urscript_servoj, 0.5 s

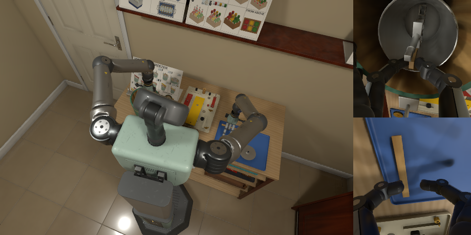R joints 73 39 -105 57 -65 4 -62, 572 -379 36, -8 1 -100, -99 12 8, 22, tips 0 -21 129, 23 103 129, 0 19 130, -23 103 129. L joints 102 29 -128 84 -64 21 -43, 552 235 185, -16 -1 -99, 98 -12 -16, 5, tips 0 12 145, 23 -87 141, 0 -10 147, -23 -88 140. Torso joints 920. Base. Camera -242 -132 1327, 52 10 -85, 24 -97 3
servoj([1.2770, 0.6748, -1.8365, 0.9985, -1.1334, 0.0725, -1.0874]) # right
rq_move(210) # right
set_thumb([0.000, -0.021, 0.129]) # right
set_index([0.023, 0.103, 0.129]) # right
set_middle([0.000, 0.019, 0.130]) # right
set_ring([-0.023, 0.103, 0.129]) # right
servoj([1.7877, 0.5085, -2.2301, 1.4736, -1.1247, 0.3680, -0.7541]) # left
rq_move(245) # left
set_thumb([0.000, 0.012, 0.145]) # left
set_index([0.023, -0.087, 0.141]) # left
set_middle([0.000, -0.010, 0.147]) # left
set_ring([-0.023, -0.088, 0.140]) # left
set_torso([0.920])
set_base([0.000, 0.000, 0.0000])

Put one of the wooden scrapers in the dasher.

set_ring([-0.023, 0.102, 0.129]) # right
servoj([1.7879, 0.5106, -2.2297, 1.4769, -1.1228, 0.3640, -0.7525]) # left
rq_move(229) # left
set_thumb([0.000, 0.017, 0.145]) # left
set_middle([0.000, -0.014, 0.147]) # left
set_ring([-0.023, -0.087, 0.140]) # left
set_base([0.000, 0.000, 0.0003])
